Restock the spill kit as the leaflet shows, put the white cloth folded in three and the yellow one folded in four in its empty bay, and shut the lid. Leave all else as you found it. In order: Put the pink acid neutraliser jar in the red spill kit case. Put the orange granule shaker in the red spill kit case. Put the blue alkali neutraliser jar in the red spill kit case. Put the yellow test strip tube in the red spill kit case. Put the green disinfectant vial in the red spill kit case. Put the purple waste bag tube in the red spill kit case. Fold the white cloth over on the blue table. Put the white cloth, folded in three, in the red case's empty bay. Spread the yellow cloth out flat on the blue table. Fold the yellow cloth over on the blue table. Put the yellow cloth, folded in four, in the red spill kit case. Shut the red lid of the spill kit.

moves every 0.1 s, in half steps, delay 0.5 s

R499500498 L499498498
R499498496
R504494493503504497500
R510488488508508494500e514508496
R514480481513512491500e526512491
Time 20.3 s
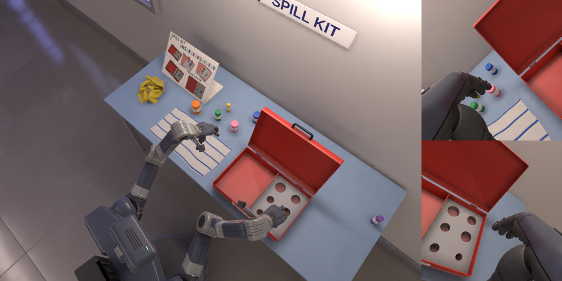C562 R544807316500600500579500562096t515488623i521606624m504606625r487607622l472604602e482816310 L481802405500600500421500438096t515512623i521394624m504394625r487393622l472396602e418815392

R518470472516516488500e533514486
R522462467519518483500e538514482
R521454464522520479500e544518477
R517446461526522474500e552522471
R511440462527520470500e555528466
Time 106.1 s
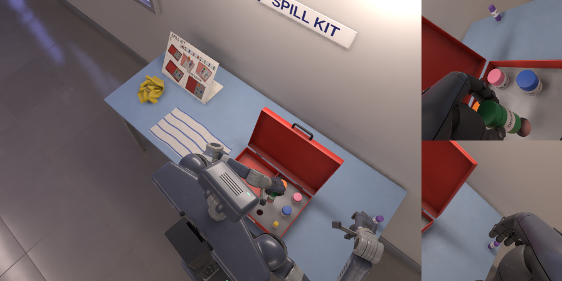C562 R621792302500600500557500582069t515504624i521589626m504589625r488590622l472592608e590792226 L562857356500600500400500496030t515477624i523431625m506433625r490457556l478458551e485840406

L498530501
L496532499
L496530499500500500500
L498516499
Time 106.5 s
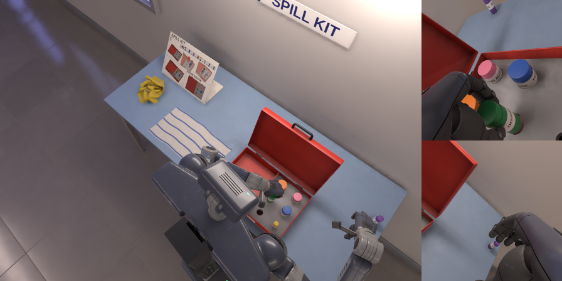C562 R621792302500600500557500582069t515504624i521589626m504589625r488590622l472592608e590792226 L562868356500600500400500496030t515477624i523431625m506433625r490457556l478458551e479843404

L498504501
hold
hold
Lt502479495i499512497m499509497
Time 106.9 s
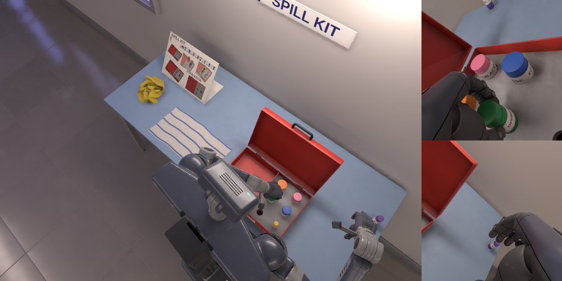C562 R621792302500600500557500582069t515504624i521589626m504589625r488590622l472592608e590792226 L562875356500600500400500496030t515477624i523431625m506433625r490457556l478458551e476845402

Lt501493499i500504499m500503499
Lt500501500i500499500m500499500
Lt500502500i499498500m501498500
Lt500503500i499497500m500497500
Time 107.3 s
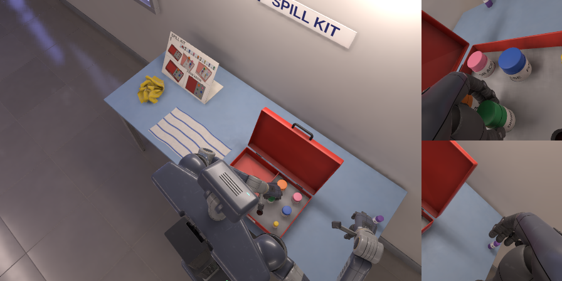C562 R621792302500600500557500582069t515504624i521589626m504589625r488590622l472592608e590792226 L562877356500600500400500496030t514477624i523431625m506433625r490457556l478458551e475845402

Lt500503500i500496500m500496500
Lt500507500i500492500m500490500r500500503l501502502
Lt501505500m500492500r500501504l501503503
Lr500502507l500501504
Lr500501504l500501503
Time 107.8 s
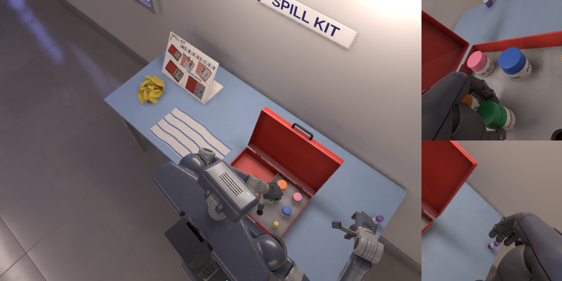C562 R621792302500600500557500582069t515504624i521589626m504589625r488590622l472592608e590792226 L562877356500600500400500496035t514480624i523429625m506431625r490457556l478458551e475845402

Lr500499503
Lr500500502l501500502
Lr500500502l501500502
hold
